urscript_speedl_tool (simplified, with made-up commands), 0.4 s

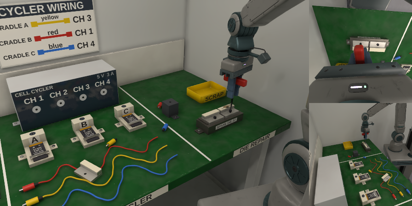R 255 377 761, 0 100 1, -76 0 -65, 17. Camera 489, -1 47 88, 100 2 0

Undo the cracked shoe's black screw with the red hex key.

speedl(in_tool([0.001, -0.001, 0.009, 0.00, 0.00, 0.00]), a=5)
rq_move(254)
